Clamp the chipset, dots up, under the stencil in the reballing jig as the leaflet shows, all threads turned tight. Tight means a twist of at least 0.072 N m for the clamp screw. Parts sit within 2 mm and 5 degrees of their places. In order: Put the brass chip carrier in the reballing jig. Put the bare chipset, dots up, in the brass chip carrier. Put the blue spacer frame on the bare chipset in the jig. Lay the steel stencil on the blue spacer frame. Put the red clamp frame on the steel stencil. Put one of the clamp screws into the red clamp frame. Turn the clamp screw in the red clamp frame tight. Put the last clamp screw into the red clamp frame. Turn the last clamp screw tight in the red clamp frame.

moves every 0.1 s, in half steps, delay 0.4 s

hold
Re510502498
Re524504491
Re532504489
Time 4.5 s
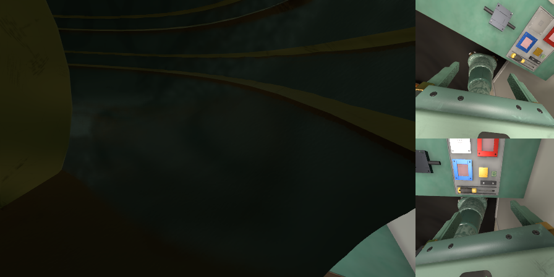C520 R553529344500600500599500486110e526490277 L473517361499600500599501486110e418478318

L500498498
R500498498
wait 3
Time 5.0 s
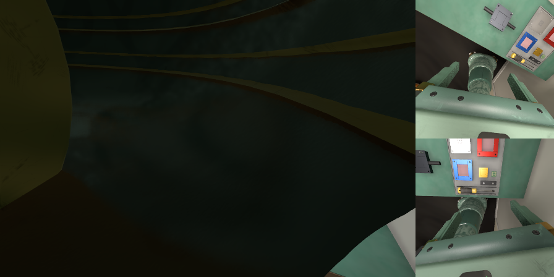C520 R553529344500600500599500486110e530490276 L473517361499600500599501486110e418478318

hold
B502504503
B507512508
B512522515
B516531522
B520539527
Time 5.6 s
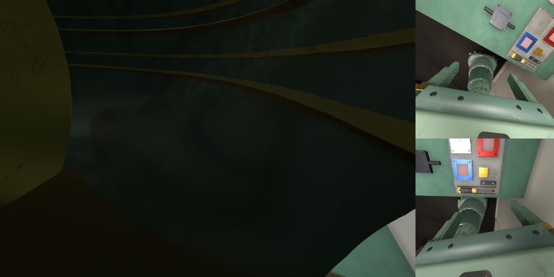C520 R553529344500600500599500486110e530490276 L473517361499600500599501486110e418478318

B523545530
B525549534
B525550535
B524548533
B524547532
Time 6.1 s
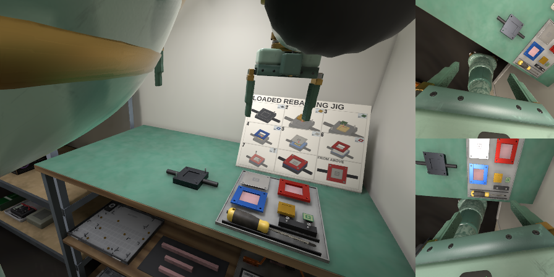C520 R538529355500600500600500492110e517490289 L457517368499600500600501491110e402478323

B521541528
B518534523
B513525517
B508515511
hold
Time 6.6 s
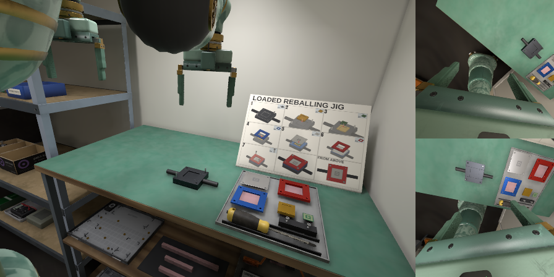C520 R496529381500600500600500505110e488490310 L415517383499600500600501505110e369478330

hold
hold
R498498502
R491492512504498500500
R487486527508494500500e518498511
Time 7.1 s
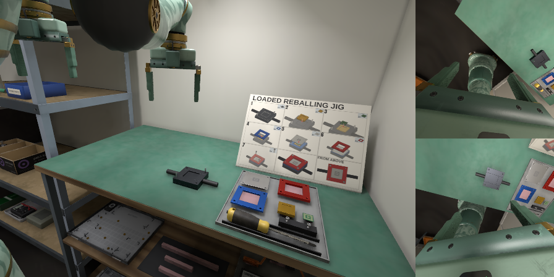C520 R478529390500600500599500511110e474490319 L397517388500600500599500511110e354478332

R486480541514490501500e533496519
R480472553518486503500e541492524
R470466557520484503500e549488530
R462466558520480503500e558484536
R456468556518476505500e568478539
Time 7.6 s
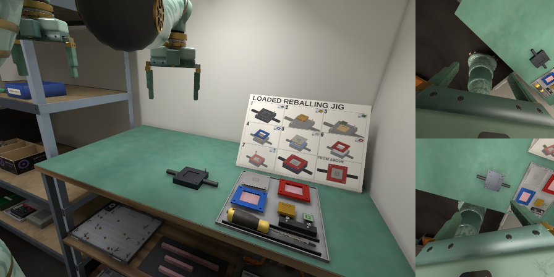C520 R477527393500600503599499513110e475490320 L397517387499600500599501511110e355478332

R460476546516476505500e576470539
R467486531512476505500e584462537
R479500515506478506500e590454534
R498516498500482504500e595446532
R521530485494488502500e597438526
